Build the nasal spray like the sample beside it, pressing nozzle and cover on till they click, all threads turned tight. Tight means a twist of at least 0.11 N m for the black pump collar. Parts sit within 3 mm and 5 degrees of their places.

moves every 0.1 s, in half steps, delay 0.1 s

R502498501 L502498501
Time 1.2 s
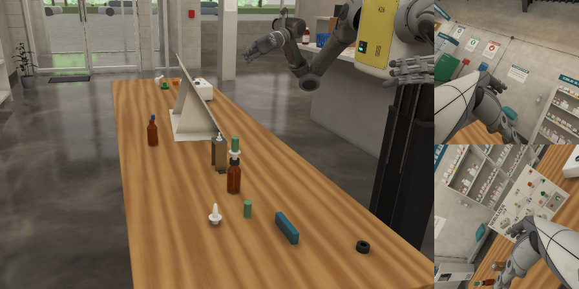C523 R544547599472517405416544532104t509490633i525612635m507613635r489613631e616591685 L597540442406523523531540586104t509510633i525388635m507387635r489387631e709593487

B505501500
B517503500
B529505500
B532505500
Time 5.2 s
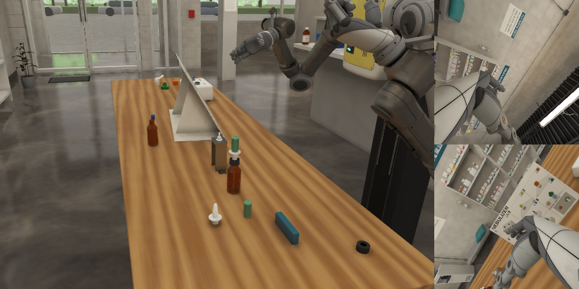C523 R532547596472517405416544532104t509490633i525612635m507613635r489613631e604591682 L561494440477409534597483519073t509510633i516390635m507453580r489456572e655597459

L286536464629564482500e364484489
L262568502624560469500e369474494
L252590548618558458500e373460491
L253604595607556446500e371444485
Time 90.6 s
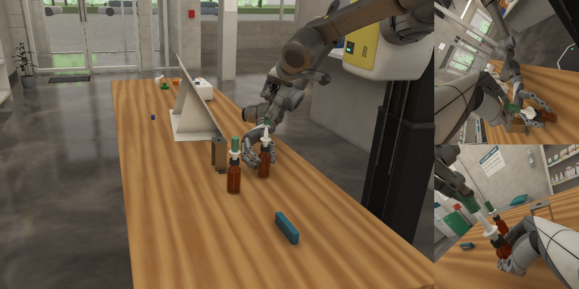C523 R540615496527548416405500470031t514525634i525571635m506574635r489572631e582600627 L541578496465593509493507401006t516465634i517434636m507452568r488453560e614488421

Rt503533489
Rt503533489
Rt503533489
Rt503533489
Rt503533489 L502500500
Rt503533489
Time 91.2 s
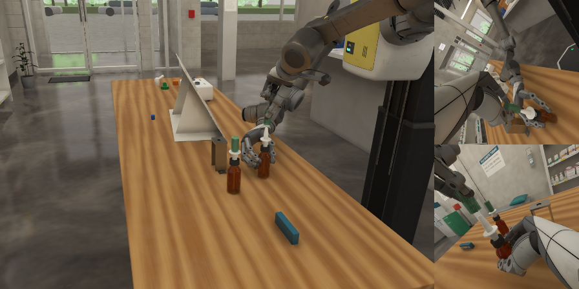C523 R540615496527548416405500470031t514525634i525571635m506574635r489572631e582600627 L541578496465593509493507401006t516465634i517434636m507452568r488453560e613488421

Rt503533489
Rt503533489 L501498504
Rt503533489
Rt503533489 L500504502498500499500
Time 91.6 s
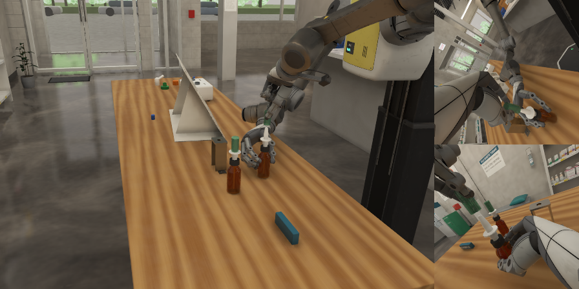C523 R540615496527548416405500470031t514525634i525571635m506574635r489572631e582600627 L541578496465593509493507401006t516465634i517434636m507452568r488453560e614488421

Rt503533489 L500518502
Rt503533489 L501530504498500500500
Rt503533489 L501538504
Rt503533489 L500538502e475512506
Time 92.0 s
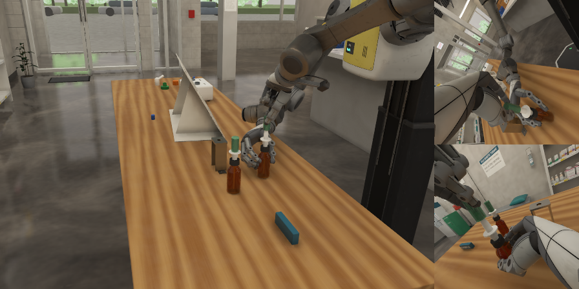C523 R540615496527548416405500470031t514525634i525571635m506574635r489572631e582600627 L541582496466594508493506400006t516465634i517434636m507452568r488453560e611489421

Rt503533489 L502530501e481508505
Rt503533489 L503518503t501492498i501507498
Rt503533489 Lt500499500i500501500
Rt503533489m500489496 L500500502t500501500i500499500
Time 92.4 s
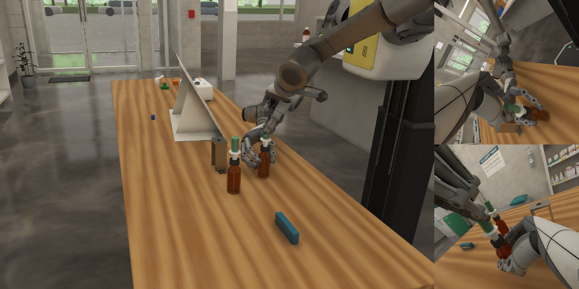C523 R540615496527548416405500470031t514525634i525571635m506574635r489572631e582599627 L541589496466594508493506400006t516465635i517434636m507452568r488453560e608491422

Rt503533489
Rt503533489 Lt500501500i500499500
Rt503533489 Li500499500
Rt503533489 Lt499504500i499495500
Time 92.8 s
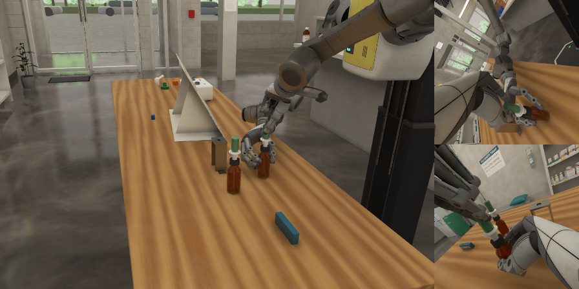C523 R540615496527548416405500470031t514525634i525571635m507574635r489572631e582599627 L540589496466594508493506400009t516467635i517432636m507452568r488453560e608492422

Rt503533489 Lt499504499
Rt503533489 Li500498500m500500502r500501502
Rt503533489 Lt500501500m500501505r501503506
Rt503533489 L502486501m500501504r501503507
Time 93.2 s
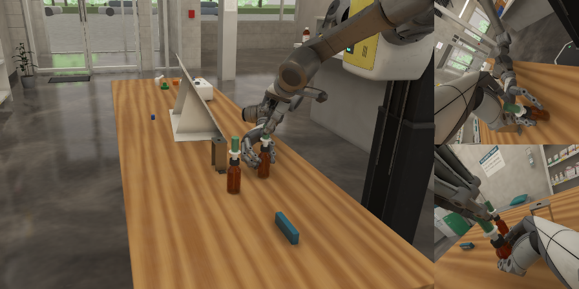C523 R540615496527548416405500470031t514525634i525571635m507574635r489572631e582599627 L540589496466594508493506400014t515471634i517428636m507452569r488454561e608492422

Rt503533489 L502460501m500501507r501502507
Rt504533489 L501454496t500499500i499500500m500500505r500501505
Rt504533489 L501474479m500499505r500500504
Rt504533489 L499498471m500500502
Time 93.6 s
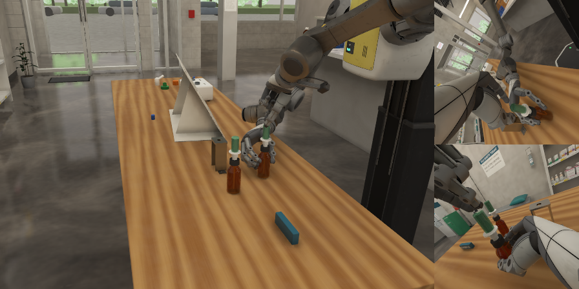C523 R540615496527547416405500470031t514525634i525571635m507574635r489572631e582599627 L540582494465594508493505400013t515470635i517428636m507453576r489457569e611489421

Rt504533489 L499512480m499500502
Rt504533489 L500516490m499500502
Rt504533489 L501516498m500500502
Rt504533489 L503518497m500500502
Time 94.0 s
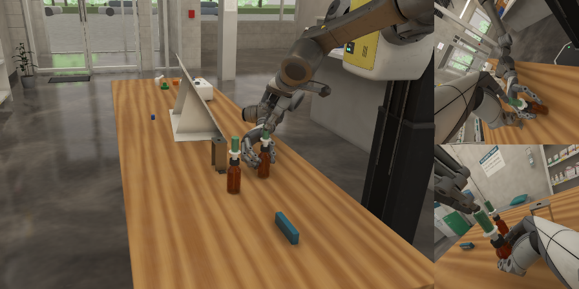C523 R540615496527548416405500470031t514525634i525571635m507574635r489572631e582599627 L540584490465593508492506400014t515470634i516427636m506453579r489456571e614491420

Rt504533489 L501522496i501502500
Rt504532489 L501526494i501503499
Rt504532489
Rt504532489 Li501505499
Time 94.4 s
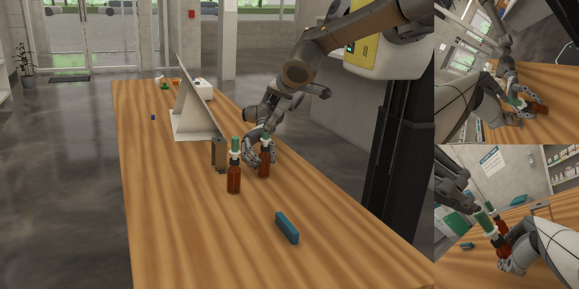C523 R540615496527548416405500470031t514526634i525571635m507574635r489572631e582599627 L540584490465593510493508401014t515470634i516426635m507453580r489456571e614492420

Rt504532489
Rt504532489 Li501506500
Rt504532489
Rt504532489 Li501506500
R500502502t504532489 L501514498i501506500
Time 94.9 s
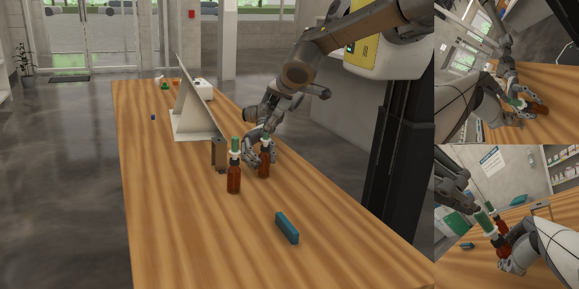C523 R540615496527548416405500470031t514526634i525571635m507574635r489572631e582599626 L540584490465593510492508401014t515470634i516427635m507453580r489456571e614492419

R500498502t504532489 L502496501i501507500
R500496502t502518495i499490497m499493498r500498500 L506472501e503476505
Rt500502500i500499500m500499500r500499500 L515442494i501504500
Rt500499500i500501500m500501500r500501500 L532426480t500502500i500495500
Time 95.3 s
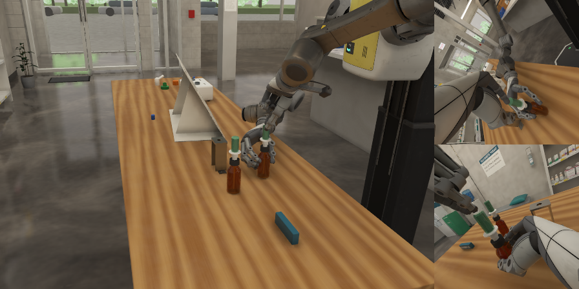C523 R539615496527548416405500470031t514525634i525571635m507574635r489572631e582600627 L540582490466594509493507400011t515470634i517433635m507453580r489456571e615490420

L553430463t499505500i499490500
Ri500501500m500501500r500502500 L557444456t499509500i499487500
R502498501t500500499i500501500m500501500 L549460464t498511500i499487500
R497494513t500497500i500505500m500505500r500505500 L531476476t498511499i500488500
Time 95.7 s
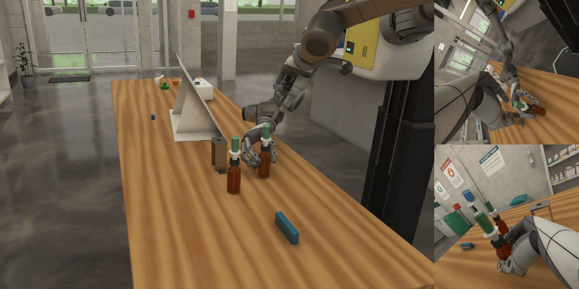C523 R540614496527548416405500470035t514523634i525573635m507575635r489573631e582600627 L550568482465593508493506400019t514474634i516425635m507453580r489456571e633485418

R488488538t499494500i500511500m500509500r500509500 Lt499509500i500491500
R483480557t499492500i500512500m500511500r500511500 L502496501
R480470564t499492500i500511500m500511500r500512500
R481458566t499494500i500507500 Lt500501500
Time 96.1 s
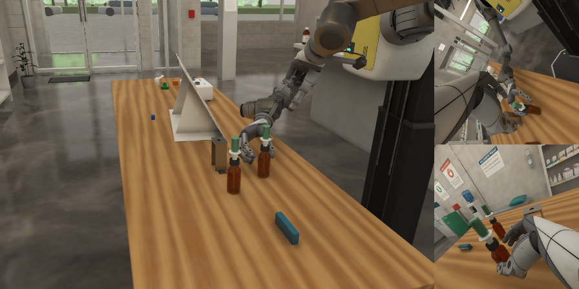C523 R537612503527548416405500470049t513518634i525582636m507584635r489582632e581599633 L553565479466594508493506400037t513486634i516412635m507453580r489456571e639484418

R481446568m500503500r499505500
R481446566e480476556
R483454557e484478545
R489468540
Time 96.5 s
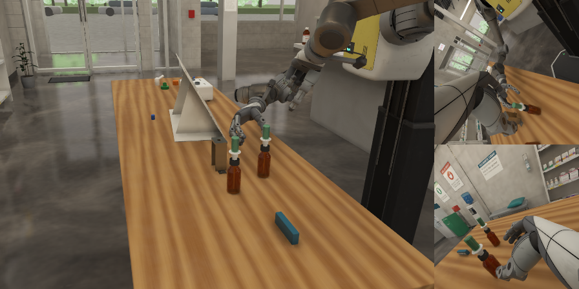C523 R533602517526548416405500470061t512512634i525589636m507590635r489590631e577594646 L554565479466594508493506400038t512487634i516412635m507453580r489456571e639484418

R498484517
R501496504
hold
hold
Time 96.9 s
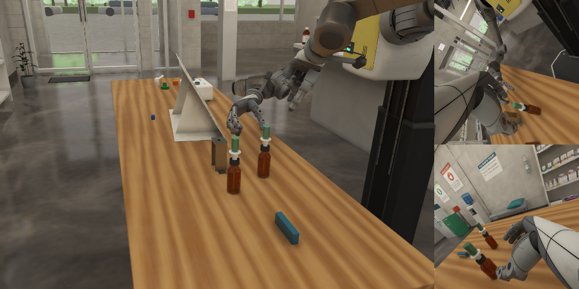C523 R531598522527548416405500470062t512512634i525589636m507590635r488590631e576592650 L554565479466594508493506400038t512487634i516412635m507453580r489456571e639484418

hold
hold
R503500503 L503498503
hold
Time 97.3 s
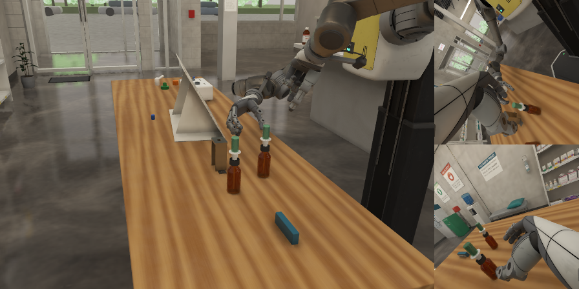C523 R531598522527548416405500470062t512512634i525589636m507590635r488590631e576592650 L554565479466594508493506400038t512487634i516412635m507453580r489456571e639484418

hold
hold
hold
hold
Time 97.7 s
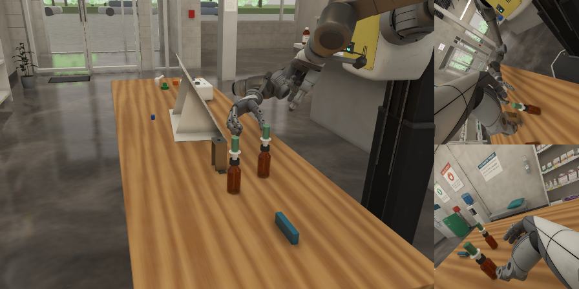C523 R531598522527548416405500470062t512512634i525589636m507590635r488590631e576592651 L554565479466594508493506400038t512487634i516412635m507453580r489456571e639484418

done
